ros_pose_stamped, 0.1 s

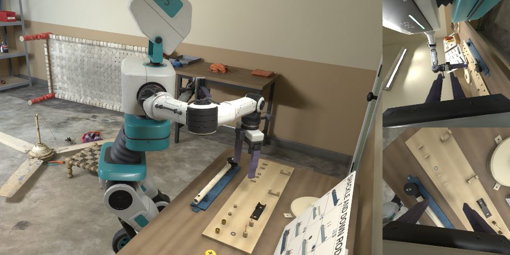R 393 -320 94, 0 2 -100, 16 -99 -2, 108. L 318 38 245, 5 -100 0, 0 0 -100, 24. Base. Camera -31 -1369 701, 18 91 -38, 98 -17 6
right_pose: {position: {x: 0.3927, y: -0.3198, z: 0.0941}, orientation: {x: -0.997, y: -0.081, z: -0.003, w: 0.011}}
right_gripper: {position: 0.1084}
left_pose: {position: {x: 0.3181, y: 0.0377, z: 0.2448}, orientation: {x: -0.018, y: 0.706, z: -0.708, w: 0.018}}
left_gripper: {position: 0.0243}
base: {forward: 0.0000, left: 0.0000, turn_left: 0.000}

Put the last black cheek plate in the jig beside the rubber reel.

right_pose: {position: {x: 0.3924, y: -0.3815, z: 0.0951}, orientation: {x: -1.000, y: 0.028, z: 0.000, w: 0.006}}
left_pose: {position: {x: 0.3182, y: 0.0377, z: 0.2447}, orientation: {x: -0.018, y: 0.706, z: -0.708, w: 0.018}}
base: {forward: -0.0001, left: 0.0000, turn_left: 0.000}
